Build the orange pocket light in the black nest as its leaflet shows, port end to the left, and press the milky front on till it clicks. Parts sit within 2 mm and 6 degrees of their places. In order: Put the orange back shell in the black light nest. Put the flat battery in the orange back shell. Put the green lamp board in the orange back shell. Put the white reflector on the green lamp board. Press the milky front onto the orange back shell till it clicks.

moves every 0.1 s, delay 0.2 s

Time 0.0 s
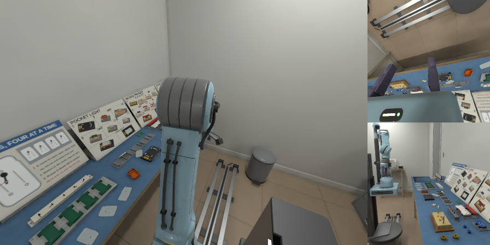C531 R526617380507600501444505417072e503525311

hold
B500496500
B500486500
B500473500
B500460500
B500451500
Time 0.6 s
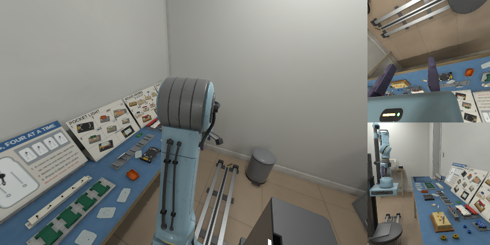C531 R526616380507600501444505417072e503525311

B500444500
B500440500
B500440500
B500444500
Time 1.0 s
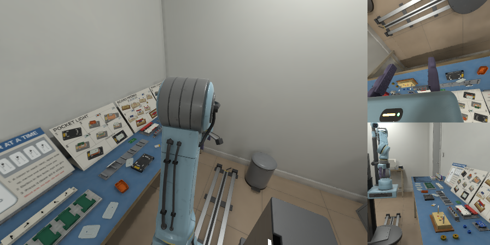C531 R526617380507600501444505417072e501525308

B500451500
B500460500
B500471500
B500485500
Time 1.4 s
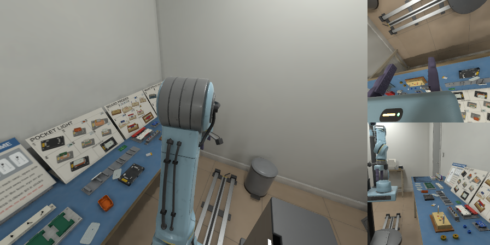C531 R526617380507600501444505417072e503525311

hold
hold
hold
hold
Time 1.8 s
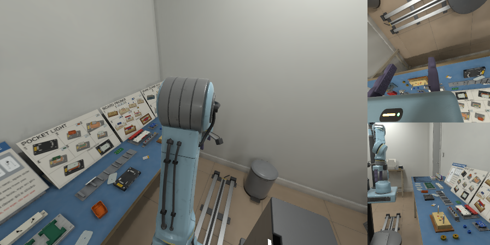C531 R526617380507600501444505417072e503525311

hold
R496500499500502500500
R491500497500506501500
R481501494501512501500
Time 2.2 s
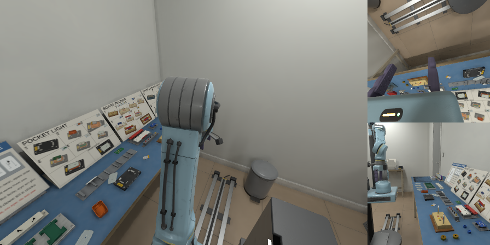C531 R526617380507600501444505417072e503525311

R472502491501519501500
R466503489501522502500
R465504489501524502500
R464505489501524502500
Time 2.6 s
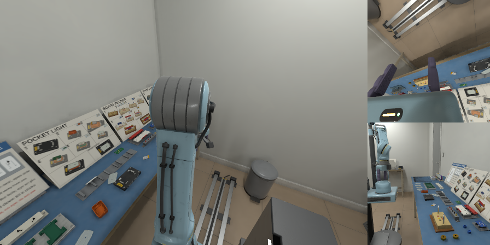C531 R516617377506600501428505431072e500524308

R464505490501524501485
R464506490501525501500
R465506490501524501500
R465507490500524501500
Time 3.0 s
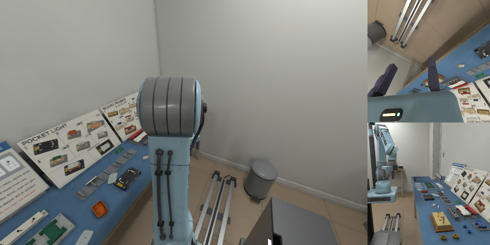C531 R501619372504600502408504462066e496523304

R465507491500524501500
R466508491500524500500
R467509491500525500500
R467509492499525501500
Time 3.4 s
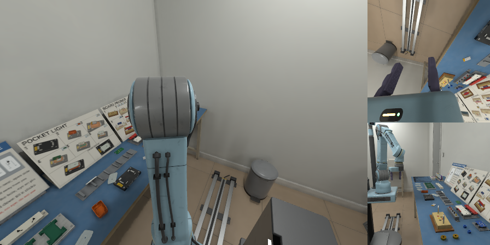C531 R485622368503600501400503497057e493523302

R467509491498524501500
R468509491498524501500
R468510491498525502500
R469510492497525502500
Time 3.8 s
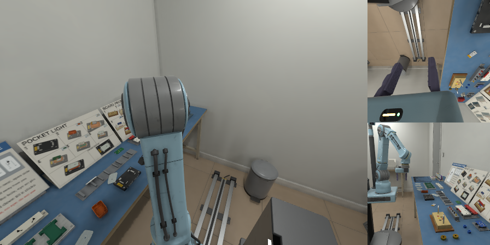C531 R471626365503600498406503533057e489524304

R469511491497524503500
R469511491497524504500
R470511491497524504500
R470511491497524504500
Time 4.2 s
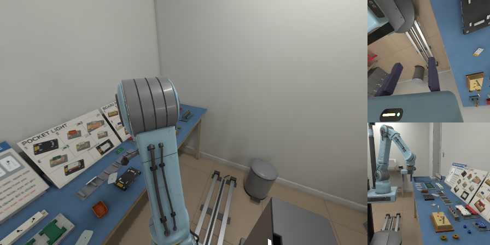C531 R459630361499600495421502562057e485525308

R471512490497524505500
R472512490497524506500
R472512491497524507500
R472512490498524508500e495503507
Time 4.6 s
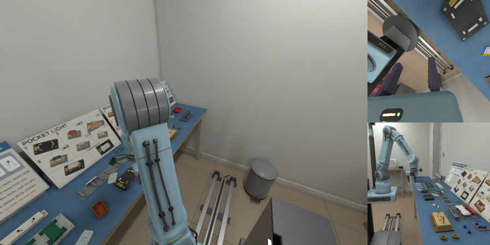C531 R446635357491599492449502586057e480526312

R472513489498525508500
R473513489499524509500
R473514489500524509500
R473513488501524510500
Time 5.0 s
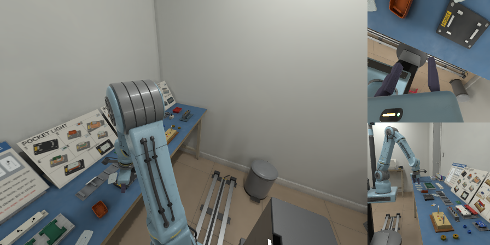C531 R432642352476597496488501599057e477528315

R473513488502524510500
R478512490502521508500
R483511491502517506500
R484509492502515506500e508512531
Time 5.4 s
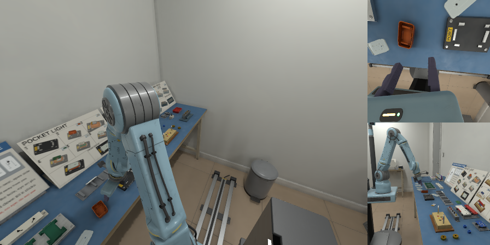C531 R420648347464593508523500597057e473530318

R482509491503517507500
R478511489504519507500
R481510490504517506500
R485508491503513505500
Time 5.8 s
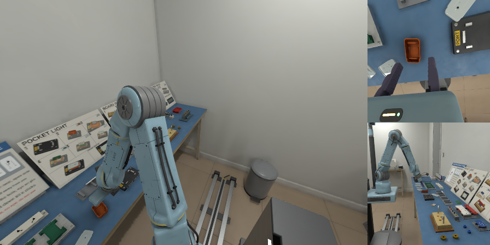C531 R414652344460589520544500590057e474535330

R492505494502508503500
R496503497501504502500
hold
hold
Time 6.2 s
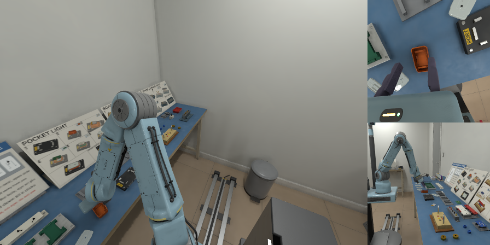C531 R407655340459585532562500579057e467541337

hold
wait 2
R499508500501500500494
R499517499
R498524499500499500500
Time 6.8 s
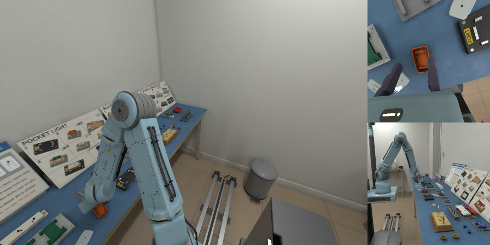C531 R407656340458585533562500578057e467541337

R499525499
R499522500500499500500
R500516500
R500510500
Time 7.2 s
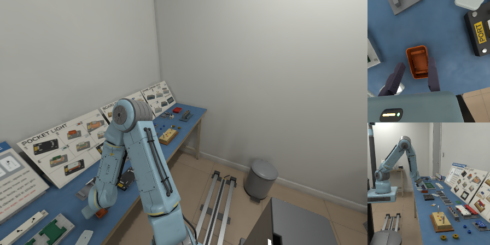C531 R406666340458585533561500579051e461550346

R500505500
hold
hold
R500500500500500500486
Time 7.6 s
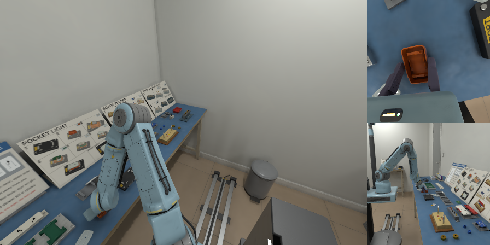C531 R406669340458585533561500579051e458555350

hold
hold
hold
hold
hold
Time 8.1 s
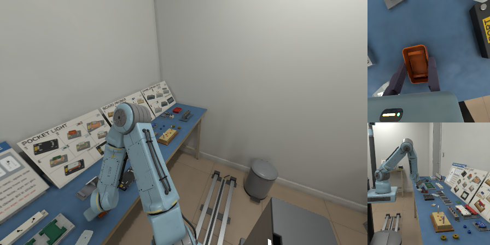C531 R406669340458585533561500579045e458555350

R500500500500500500490
hold
hold
hold
hold
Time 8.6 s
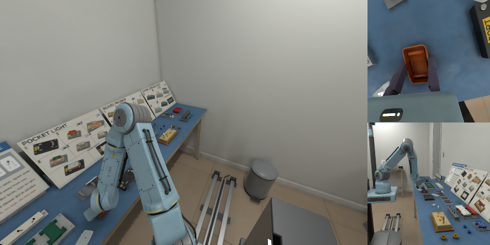C531 R406669340458585533561500579044e458555350

R500495500e505496499
R500488502500498500500
R502477508500491500500
R503470515500483500500
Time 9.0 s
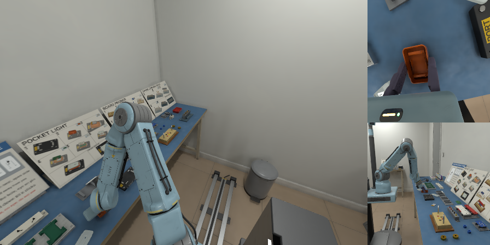C531 R406668340458585532561500579044e459555350

R504475522500475500500
R504486527500469500500
R504494529499467500500
R505498529500466500500
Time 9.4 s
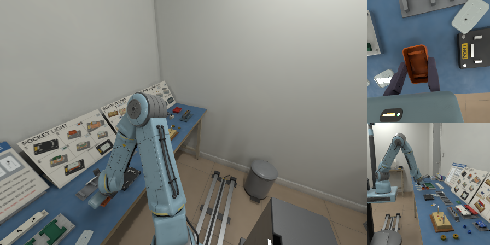C531 R407658347450585519535500594044e473545345

R505500528500466500500
R506500527500466500500
R506500525500466500500
R506501524500466500500
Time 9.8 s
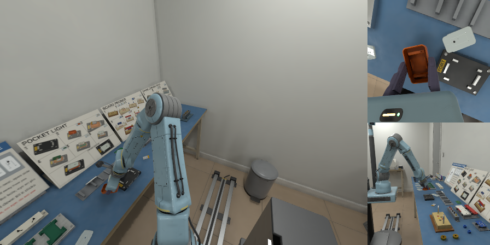C531 R409657358447585496491500600044e485548351

R507501524500466499500
R508501523500467499500
R507504521499469500500
R506508518499473500500e496527520
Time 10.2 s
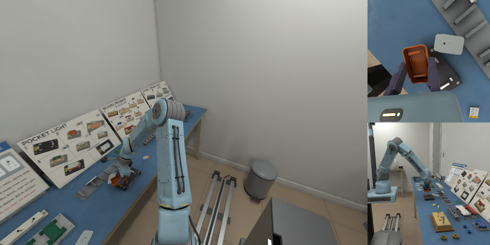C531 R413657370458585468438499578044e487556359

R505509513500478500500
R504507509500484500500
R502505505500491500500
R501503502500496500500
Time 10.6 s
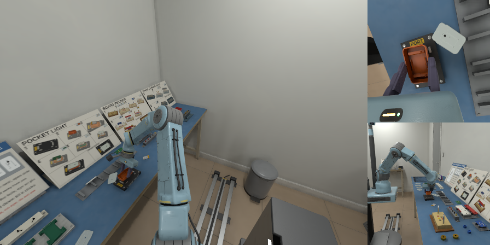C531 R415659377472585455415500553044e486566367

R500501500
hold
hold
hold
hold
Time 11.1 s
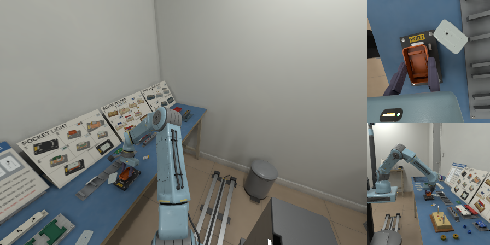C531 R416661378476585452411500545044e484569369

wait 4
R499504499
R499508499
R499511499
R500510499
R500507500
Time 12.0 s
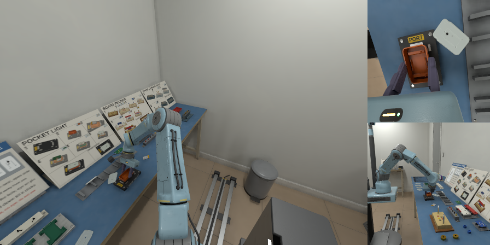C531 R416662378476585452411500545044e484570369

R500504500500500500510
R500502500500500500509
hold
hold
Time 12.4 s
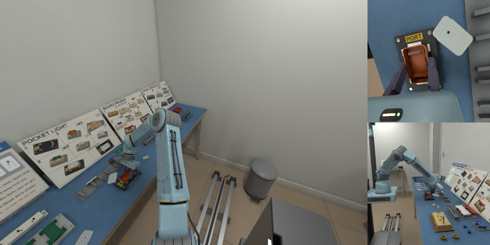C531 R416666378476584452411500545048e483572370

hold
R499499500
R498499501
hold
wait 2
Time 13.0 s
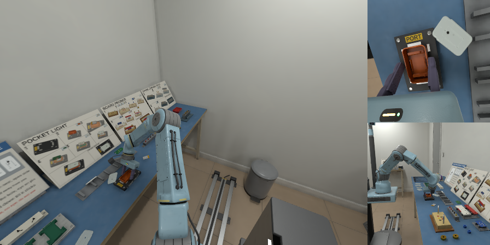C531 R415665378476584452411500545053e483572370

R500495500
R500490500500499500500
R501483504502497499500
R504480509504493498493
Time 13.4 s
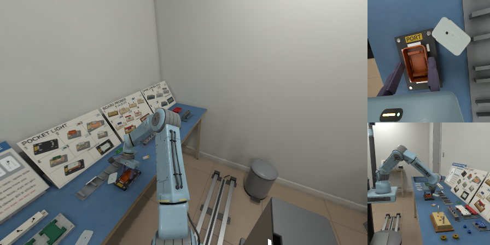C531 R415664378476584452411500545053e483571370

R508485519508486497500e495493495
R512494530512479496500e491499498
R515500536515474497500e490500498
R517502538517473498500e493499498
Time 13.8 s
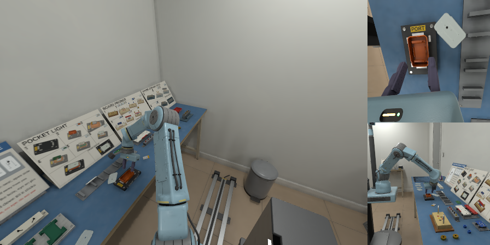C531 R417657383484588456406500534046e482567367

R518504539518472499500e498499499
R518507539518473501500
R518511537516475502500
R517514533514477503500
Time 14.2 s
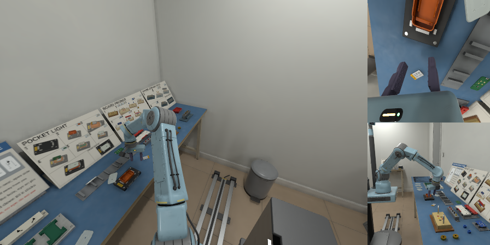C531 R425658400502598478401499489046e479567367

R513514525511482503500
R510511518508488503500
R505507511505493502500
R502504505502497501500
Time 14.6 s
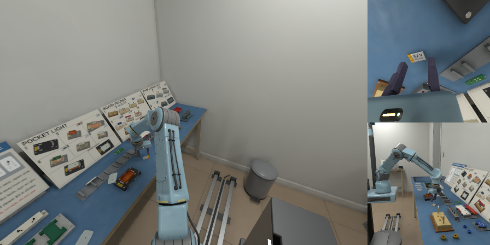C531 R432663413501600497408500460046e482569368

R501502502501499500500
hold
hold
hold
